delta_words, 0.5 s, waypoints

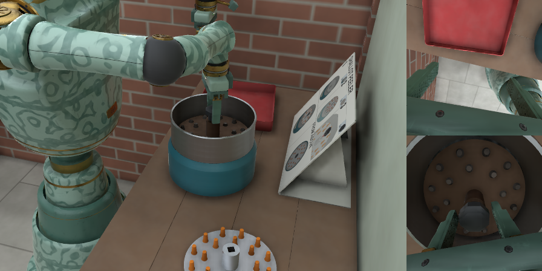R 37 610 1010, 0 100 0, -19 0 98, 54. L 16 558 1352, 0 100 0, -26 0 -97, 110. Base. Camera 803, 1 56 83, 100 -2 0

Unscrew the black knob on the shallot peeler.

R right 1 cw 68 L right 0
